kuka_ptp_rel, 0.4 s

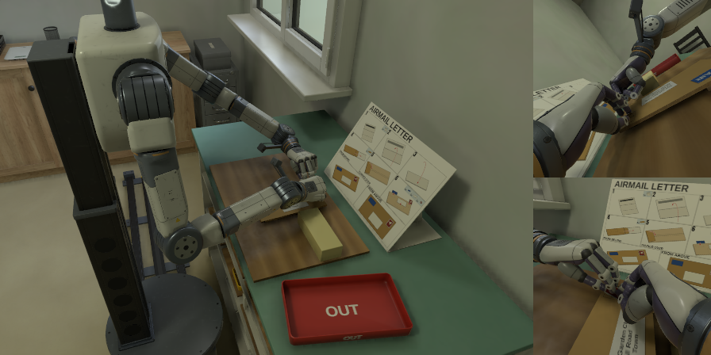R joints 0 13 -16 97 34 -35 13, 535 -83 40, 22 57 -79, 97 0 26, 0, tips 21 44 80, 17 49 125, 6 43 74, -10 40 67, -22 38 60. L joints 44 21 -77 57 -22 45 63, 540 -51 45, 8 -69 -72, -8 72 -69, 5, tips 15 -39 124, 25 -59 126, 7 -59 126, -10 -43 56, -21 -42 51. Torso joints 791. Base. Camera 58 -1005 854, 27 76 -60, 95 -32 2

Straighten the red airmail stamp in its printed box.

R: PTP_REL {A1 -0.01, A2 -0.01, A3 -0.13, A4 -0.37, A5 0.11, A6 0.37, A7 -0.17}
L: PTP_REL {A1 0.01, A2 0.42, A3 0.07, A4 0.12, A5 0.05, A6 0.32, A7 0.01}
L: GRIP(6.0)
